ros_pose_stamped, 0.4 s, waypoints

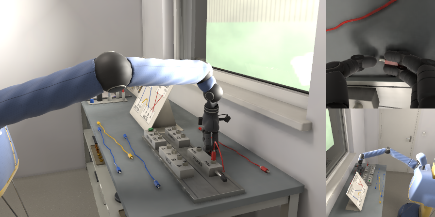R 996 -74 8, 1 21 -98, -10 -97 -21, 13, tips 0 -20 159, 15 16 158, -15 16 158. Base. Camera 573 -1284 538, 18 95 -27, 98 -19 -1
pose: {position: {x: 0.9957, y: -0.0737, z: 0.0082}, orientation: {x: -0.993, y: 0.051, z: -0.001, w: 0.108}}
gripper: {position: 0.0133}
thumb: {thumb_x: 0.0000, thumb_y: -0.0195, thumb_z: 0.1587}
index: {index_x: 0.0152, index_y: 0.0162, index_z: 0.1585}
middle: {middle_x: -0.0152, middle_y: 0.0164, middle_z: 0.1582}
base: {forward: 0.0000, left: 0.0000, turn_left: 0.000}

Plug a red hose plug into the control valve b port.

pose: {position: {x: 1.0083, y: -0.0746, z: 0.0057}, orientation: {x: -0.993, y: 0.050, z: -0.001, w: 0.110}}
gripper: {position: 0.0156}
thumb: {thumb_x: 0.0000, thumb_y: -0.0198, thumb_z: 0.1583}
index: {index_x: 0.0152, index_y: 0.0182, index_z: 0.1610}
middle: {middle_x: -0.0152, middle_y: 0.0183, middle_z: 0.1612}
base: {forward: 0.0001, left: 0.0000, turn_left: 0.000}
